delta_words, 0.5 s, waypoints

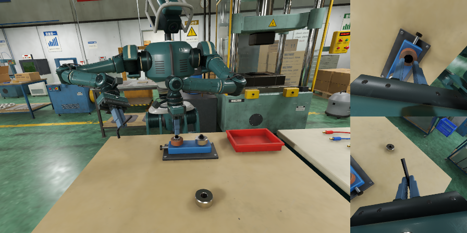R -203 228 568, 40 65 -65, -55 -40 -73, 7. L -13 321 696, -1 100 0, -23 0 97, 23. Base. Camera 434, -2 34 94, 100 5 0

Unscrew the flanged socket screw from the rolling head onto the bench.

R right 0 close 7 L right 1 down 12
